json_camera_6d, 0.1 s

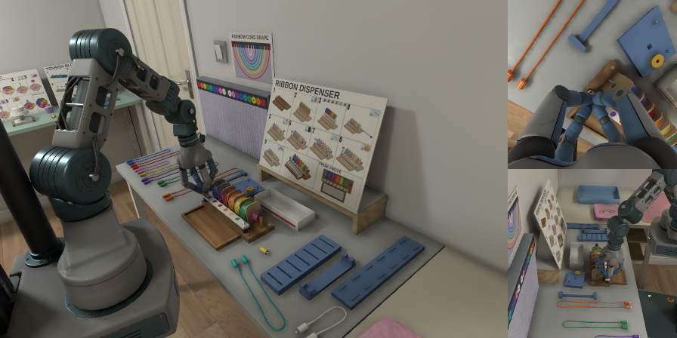R -164 61 1079, 20 87 44, 55 28 -79, 7, tips 0 -13 154, 13 0 155, 0 13 154, -13 0 154. Base. Camera 605, -9 -88 -46
{"arm": {"position": [-0.164, 0.061, 1.079], "rotation": [0.810, -0.400, 0.429, 0.552, 0.276, -0.787], "gripper": 0.007, "thumb": [0.000, -0.013, 0.154], "index": [0.013, 0.000, 0.155], "middle": [0.000, 0.013, 0.154], "ring": [-0.013, 0.000, 0.154]}, "base": [0.000, 0.000, 0.000]}

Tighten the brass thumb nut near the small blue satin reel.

{"arm": {"position": [-0.163, 0.065, 1.081], "rotation": [0.814, -0.400, 0.420, 0.544, 0.275, -0.792], "gripper": 0.018, "thumb": [0.000, -0.024, 0.157], "index": [0.024, 0.000, 0.157], "middle": [0.000, 0.023, 0.157], "ring": [-0.023, 0.000, 0.157]}, "base": [0.000, 0.000, 0.000]}
